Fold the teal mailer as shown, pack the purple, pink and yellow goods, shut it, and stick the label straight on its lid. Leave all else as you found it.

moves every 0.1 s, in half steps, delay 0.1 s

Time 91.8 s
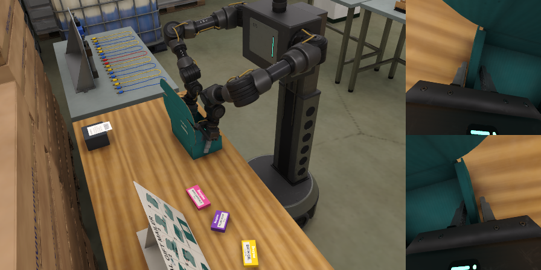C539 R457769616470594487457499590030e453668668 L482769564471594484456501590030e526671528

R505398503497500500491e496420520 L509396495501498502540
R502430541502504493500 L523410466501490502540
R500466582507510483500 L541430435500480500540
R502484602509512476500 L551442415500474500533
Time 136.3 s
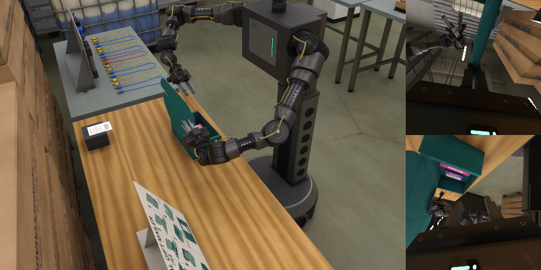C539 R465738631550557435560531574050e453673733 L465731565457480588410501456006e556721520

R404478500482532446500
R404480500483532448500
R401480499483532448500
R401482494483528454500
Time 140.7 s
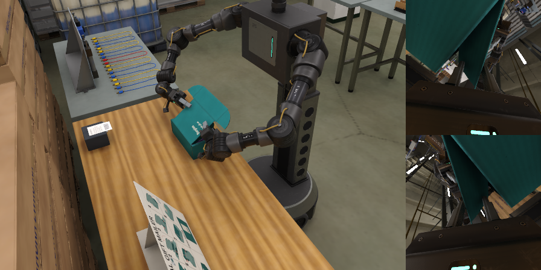C539 R471749614573518434527581552048e451693709 L490749575492518598442419510049e557706509

R496504514544474525500e470392433 L511504488455526479497
R495504515544474525514e481396424 L511504485452524479514
R493500517549476529500e490396419 L508500485448524477500
R492496515552478532500e498404413 L508496485443524478500e424402532
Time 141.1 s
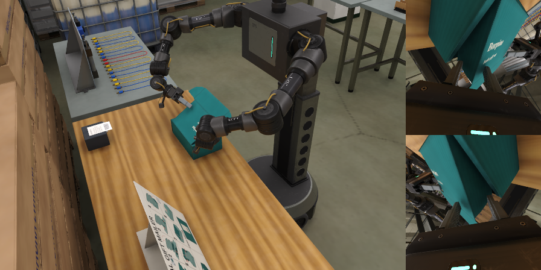C539 R470749616577545455505566575062e447676699 L492749573510546588437434541056e547693510

R490494516553478533500e507418406 L507492486442524476500e422392547
R490492516554478535513e516430398 L508490485442522476513e421390559
R491490514552480534500e525440398 L505490485442518479500e426398570
R494488511550482539500e534446393 L504488486440518483500e435404581
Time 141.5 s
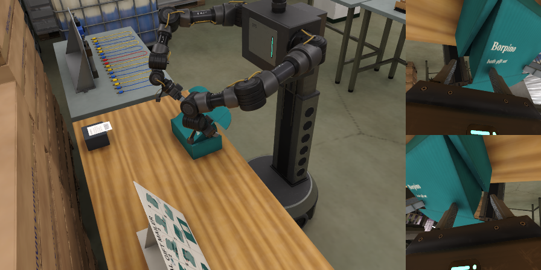C539 R468748620567574488481532593076e448659681 L493748570532573560438468571076e531672519

R494486511550482539500e541456395 L504486486441516485500e437416592
R495486510545484535500e543470398 L504486489444514485500e446432599
R497490505528490523500e533484431 L502490493465510491500
Re515494471
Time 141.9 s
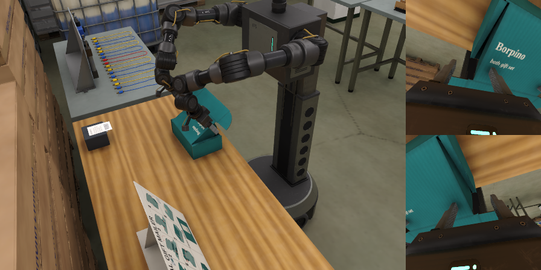C539 R466745622546587520468495594075e455650660 L493745567544586524444506583076e519655537

L502500499499502498500
hold
L501500502500500500500
hold
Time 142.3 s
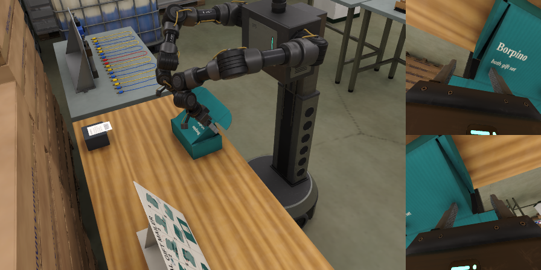C539 R466745622544587523467492594075e457649657 L494745566546586521445508583076e517653540

hold
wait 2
R504502499502500499500 L500502503
hold
hold
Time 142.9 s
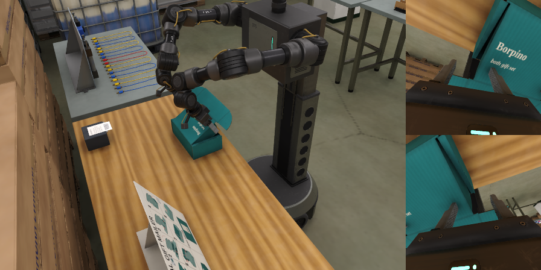C539 R466745622545586523467492594075e457649657 L494745567545586522445508583076e517653540

hold
R515500508495488512503 L510504502479494500505
R529500515487478525500 L522512504459486504510e500484506
R542508524480472528500 L531520508457474511500e510492484
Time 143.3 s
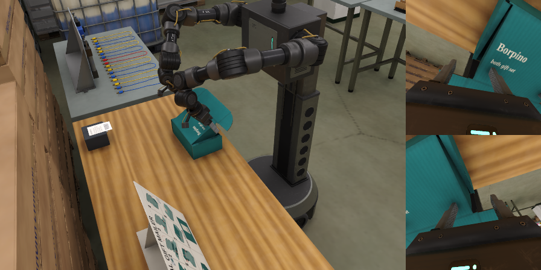C539 R468745622538589524462492592077e457648657 L495746567545588515443516581076e517653541

R548520527476470527500 L532528512468466521513e523506456
R551532527476470527500 L529536512476464527500
R550538523477470528505 L525540510478464530508
R547548523480472531500 L524544509478466530500
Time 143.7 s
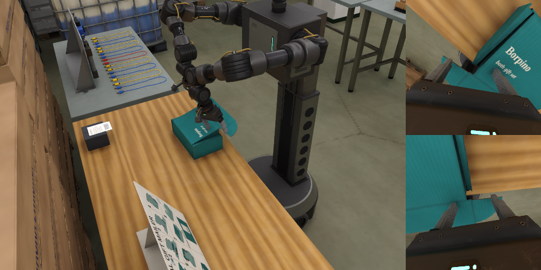C539 R479751628512599512442497582083e454645666 L501753570525597501421520557102e521654532

R542552524480474528500 L521546508482470531500
R526542517478484511500 L514540507495482528500
R509532508476492491500 L506530500511492528500
R498526501470498475500 L502524499522498526500
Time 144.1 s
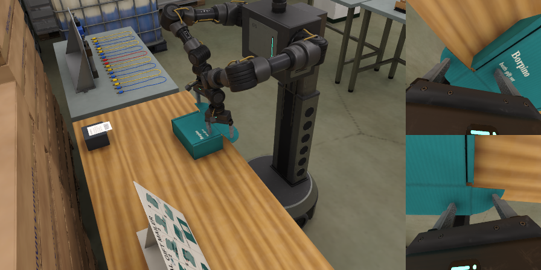C539 R486760632502600497433503574083e451653669 L504760571503600500410502544102e526660524

R500522497465498467496 L500524500528498526496
R500518494463496464500e477556637 L500524503531496526500
R502516490461492462492 L498524507534492526492
R505514488463488464500 L498522507534488526500
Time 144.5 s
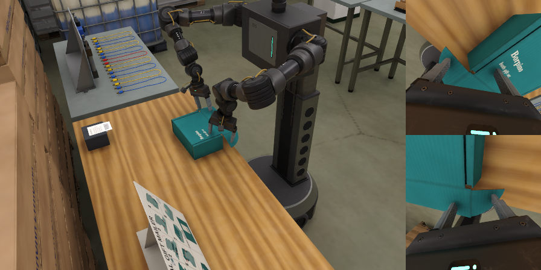C539 R486764631523594476435534568075e446661690 L503763572484597519411477540096e538667512

R505512488467486465496 L498520507531486523496e581558453
R504510489471484467500 L497518508524486519500
R504506489478484474492 L498514507516486512493
R503502492488484486500 L497510505508484501500
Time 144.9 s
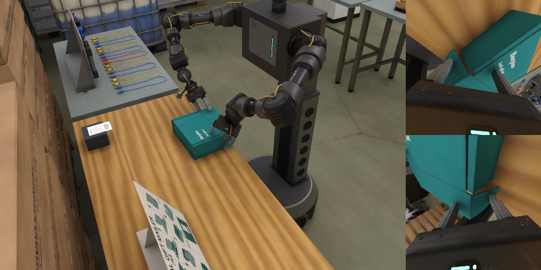C539 R487766629550577459441564549063e447674708 L502765574463586536415453523086e557680499

R503498492497484497500 L500508503501486492500
R501500492503482503500 L498510501502494499500
R498504494503484503500 L497514500505500509500
R499504496501490502500 L497514500505502509500
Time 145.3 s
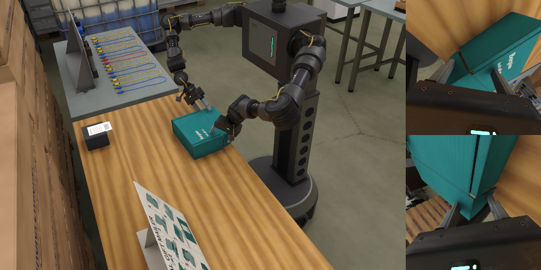C539 R487766628554576465436565541064e447674702 L502765575458583536415450516085e560683499

L499512498
R500502500500498500497
R500502500500500500496
R500502500500500500509
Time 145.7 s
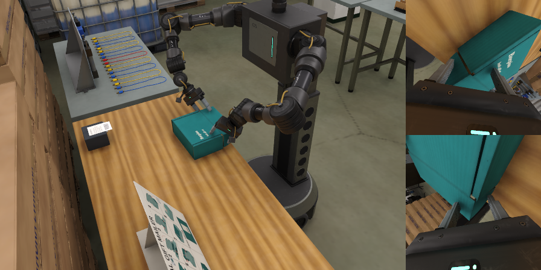C539 R487766627555576466435564540064e447673701 L502766575456582537416448516086e561684498

hold
hold
hold
hold
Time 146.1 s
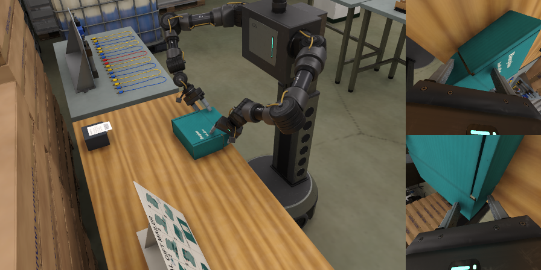C539 R487766628555576466435564540063e447674701 L502766575456582537416448516086e561684498

hold
R497504500504496505500 L499512498500504500500
R497508500505492509500 L497512497501508504500
R497510500505492509500 L497512497502508506500
R499512498504494507500 L497512497503504503500
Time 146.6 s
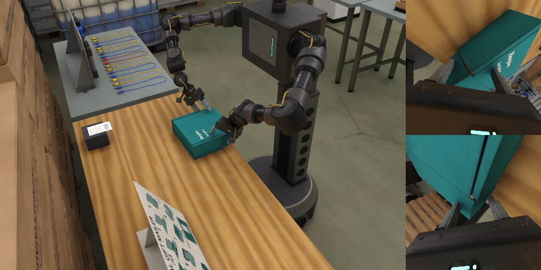C539 R487767628553579470431561539063e446672699 L502766575455580539418445518085e564686497

R500514497500494500500 L497512500503500503500
R500514497498492494500 L496512501502498506500
R502514496495488488500 L494514502505494509500
R502514493497486487500 L494514502504492510500
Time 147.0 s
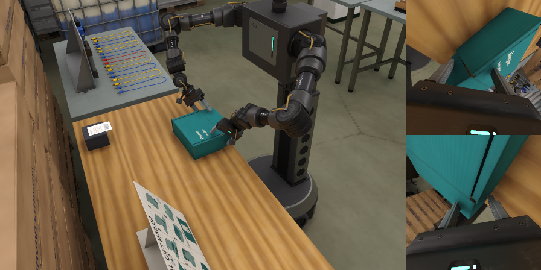C539 R486767627557577471431564534065e447673697 L501766575450576541422440516086e569690496

R502514496498490491500 L496512501502494506500
R503512497500498500504 L497512500501500502504
R501510502504510507500 L499512496500512497500
R498508504506520510500 L502512493500520497500
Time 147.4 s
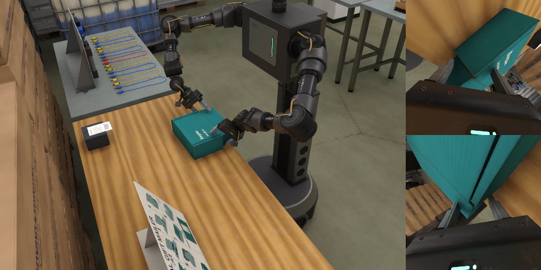C539 R487768627562573472433568529070e447675697 L501767575444572541425435513086e572692496

R495506504 L502512493499516496500
R496506501504508505500
R496506501
hold
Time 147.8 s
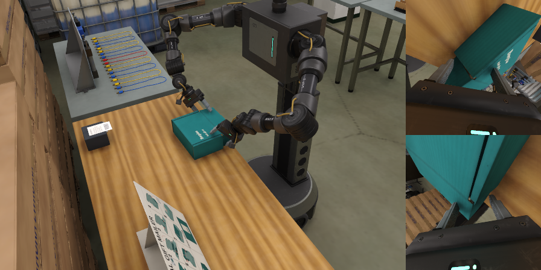C539 R487768627557576468433565536070e447675699 L501767574448572546426435519089e572691496

hold
hold
hold
R497502503499506496500 L502508499496496490500
R498496501496512493493 L503504500491492481493
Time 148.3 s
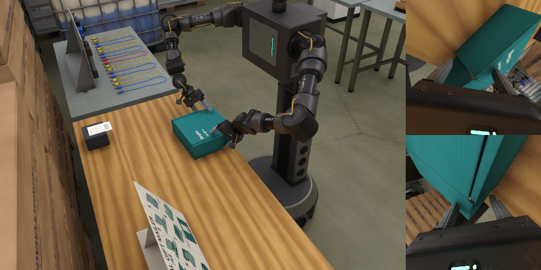C539 R487768627557576468434565536070e447675700 L501767574448572546426436518091e572691496

R500492503499516498500 L503498503487490467500
R501490502504516507500 L501494502484490458500
R499494498507504508500e498482491 L500502500490494477500e438460520
R497500497504492505500 L499512498499500498500
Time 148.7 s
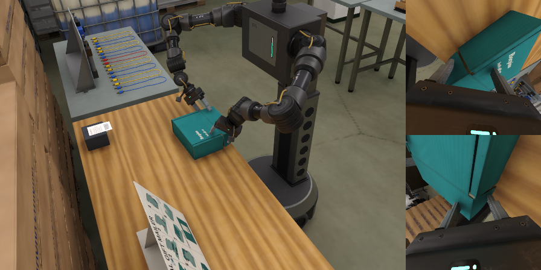C539 R487766628553576463437565543063e447674704 L502765575461585535413453517084e558682499

R499502496501490502500 L500514497502504506500
L502512496
hold
R500502500 L500510497499500496500
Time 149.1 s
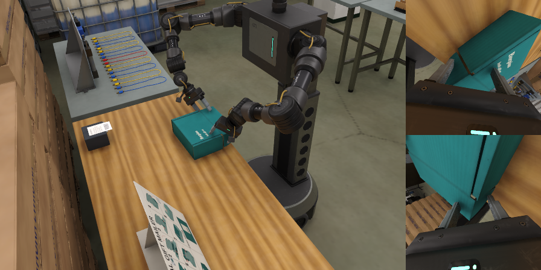C539 R487766628554577466435564540063e447673702 L502765575457583537416449517085e560683498

hold
hold
R500506497503494503500 L499512498501504502500
R497510497504490505500 L497514497502506506500
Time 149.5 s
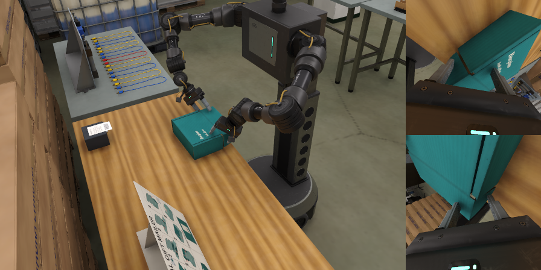C539 R487766628554577467434564540064e447673701 L502765575456582537416448517085e561684498

R497512497502490506500 L497514497504506507500
R499512498502492506500 L497512497503504503500
R500512497500492500500 L499512498503500503500
R502514496498490491500 L497512500502498506500
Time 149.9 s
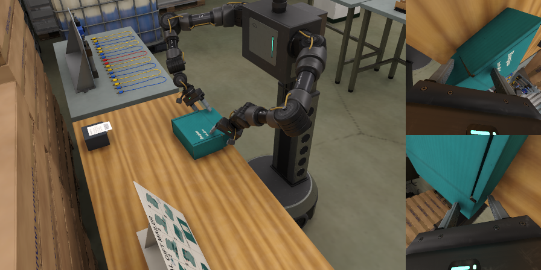C539 R486767627554579471430562536064e446672698 L501766575453578541420443518085e565687497

R503514495497486487500 L497514500502494509500
R503514495495484488500 L497514503504492510500
R503512495496488493500
R503510495499496498503 L497510503503498500503
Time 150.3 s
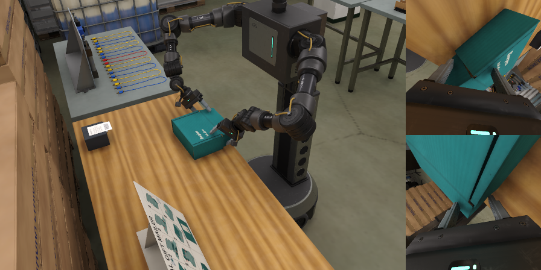C539 R486768627564572474433569527066e447675695 L501767575445573540424436513087e571692496

R502508496501510504500 L497512500503510497500
R500508500502520509500 L497514497503520500500
R500506503502518506500 L500514497502516499500
L499510498
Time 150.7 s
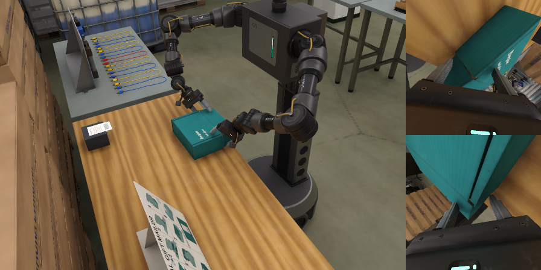C539 R487768627559574469433567533070e447675697 L501767574448572545426435518091e572691496

hold
hold
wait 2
R496504501503502503500
R497504503504502505500 L499510498498504494500
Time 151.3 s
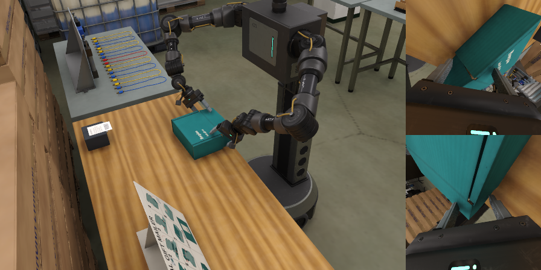C539 R487768627559574468434567534070e447675699 L501767574448572546426435518091e572691496

hold
hold
R496510501503500503500
R496514501
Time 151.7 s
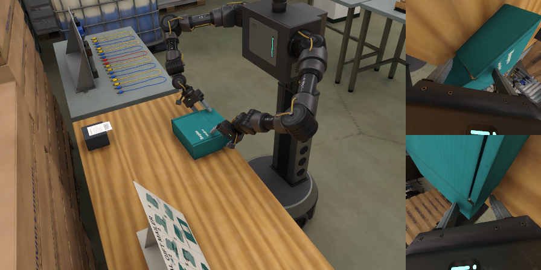C539 R487768627558575469433566536070e447675699 L501767574449573546426436519091e571691496

R496512501503498503500
R497510503
R497508503503500503500
hold
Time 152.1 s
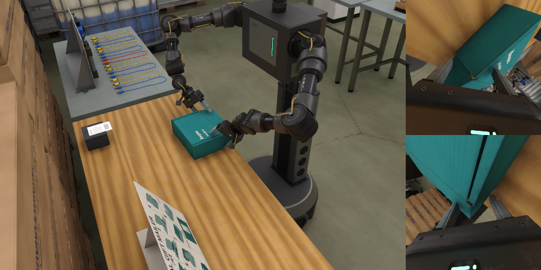C539 R486769627557576469433565535070e447675698 L501767574449573546426436519091e571691496

hold
R498508507503520503500 L503502503496496474508
R499508508503538503500 L508496503490490453500
R497510508503530503500e503510537 L508492503488488444500
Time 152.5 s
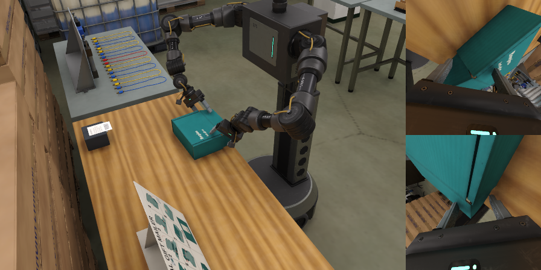C539 R487769628552577462437564544070e447677705 L502766574458580543417447518097e564685497

R494512505e501504507 L508490503488488441500
Re500502497 L510488502490488440500
R493510501503500500500 L511488501491486444500
R494508502 L510492505497476457500
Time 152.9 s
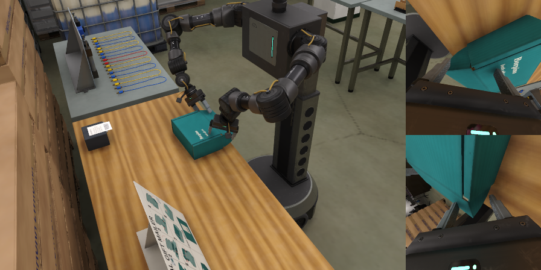C539 R487770628551576460440565546071e447678706 L504762576487593534402482511101e546673505

L509500511503466473492e478494517
L505506512505462490500e500506500
L502512511503464500500
L499514511503466503500
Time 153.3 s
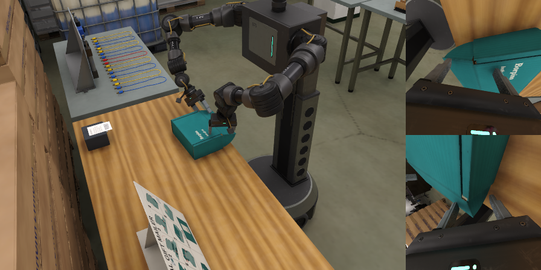C539 R486770628551576460440565546070e448678706 L504761578484593533402489486094e544673506

R497502503 L498514510502468506496
R499478511 L497518505499478514500
R501448513503502503530 L500520503497488521500
R497424481508508506500e494438490 L500518500496496514500
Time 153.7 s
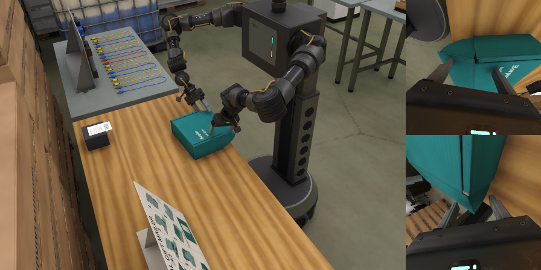C539 R486765630550577460439564547069e447674709 L503762580468590530408477470091e548678505

R488420444515514511500e492430448 L500516500498498504500
R474436413516518512500e494436417
R461460401516520512500 L497514497
R450482395515520514500
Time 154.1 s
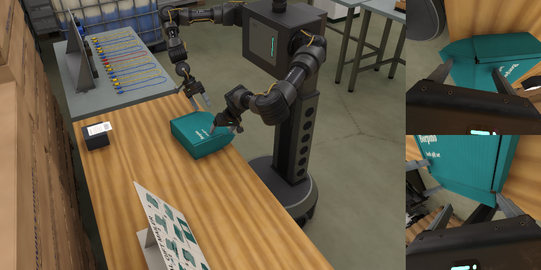C539 R483752618540584463441555559100e446664700 L503762580465589529409474469090e548679504

R447496395516520515500
R446504393515520514500
R443506393516520512500
R443506396516520512500
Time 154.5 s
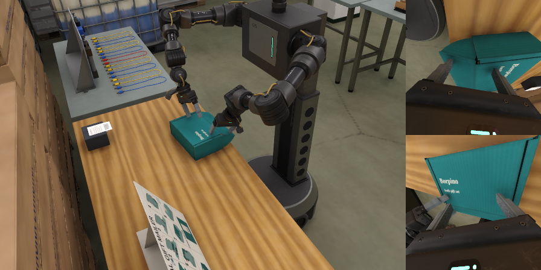C539 R472751596527591468446542573100e449659677 L503762580465589529409474468090e548679505

R443506393515520514500e550492376 L500512500499502498500
R443512396516520515500
R447522403516520515500
R466556434509514511500
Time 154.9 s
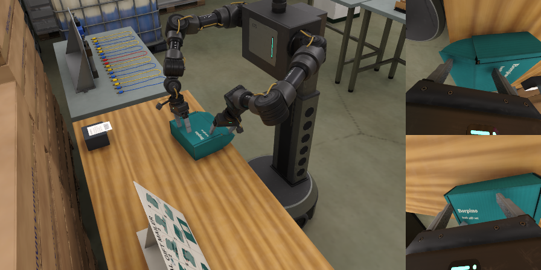C539 R459754572513596477455526585100e463660644 L503762580465589529409474468090e548679505

R488590471 L499512498500502500497
R503584500 L496516498499504511500
R511558509 L495520497498506525494
R511526506 L493522498498508534500
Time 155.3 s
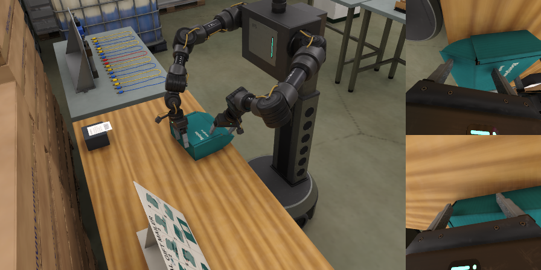C539 R458767568511597478457524587100e467670637 L503763580460587530410468470087e550681504

L492524494498510537494
L488522492498512537500
L485522492496512535493e584570493
L484522490494512535500e574562499
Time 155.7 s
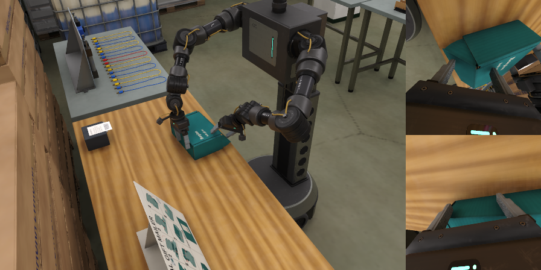C539 R459769569510597478456524587101e467672638 L501765580439571534421443477077e571698498

L484522488494512535493e563556505
L481518485491512532500
L481518485491512529493
L484516488490510525500
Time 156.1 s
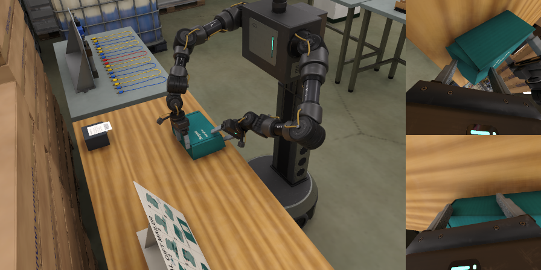C539 R459769569510597478456524587101e467672638 L499766578427556538435425486068e582707499

L485516489492510521496
L486514491492508515500
L488512489492506509500
L489512491
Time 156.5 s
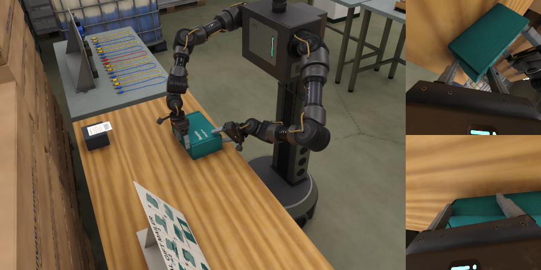C539 R459769569510597478456524587101e467672638 L499767578423549541443418491066e586709500

hold
R504504502502500499500
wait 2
R497476497 L497504497502490490518
R493446495 L506494500504482480500
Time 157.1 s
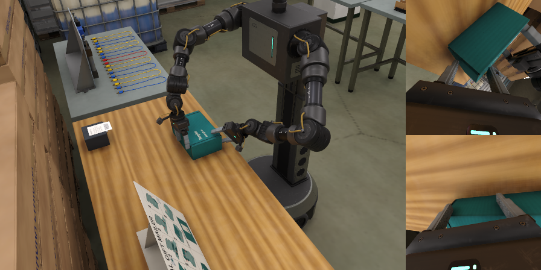C539 R459769569510597478457524587100e467672638 L498766578423549541443418492066e586709500

R490422495 L511472498504484483500
R487420503497502500460 L512444495
R458442531486520499460 L513434491
R425468560473540500460 L509430492498502501480e501448477
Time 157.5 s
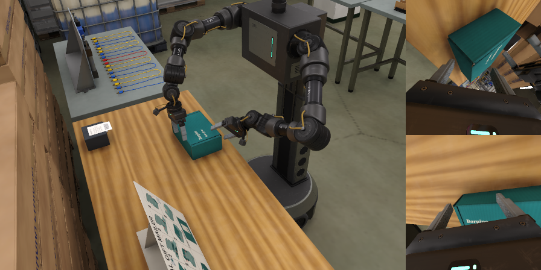C539 R456754569510597476458526587099e465662640 L501759577424555536437424484083e585706498

R401484579466552501460e416506659 L493424498497506505500e491444478
R397484583463554500460e434514662 L480416504495510510500
R401482579463552500472e453522656 L477410507493512514500
R403482577464552502500 L480414504495512515500
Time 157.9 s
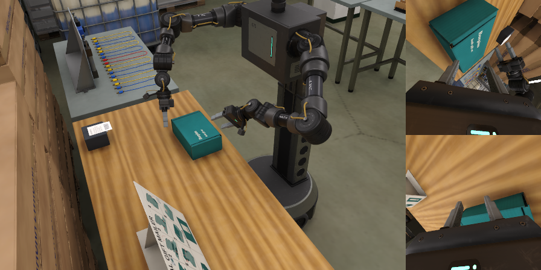C539 R437749585496588453491547588042e450662669 L499742576424552538440421489063e584695493

R403482580464552502500 L489446502497508508500
R398480581464554502500 L496478501
R398482584464552502500
R400482583464552502500e510534606
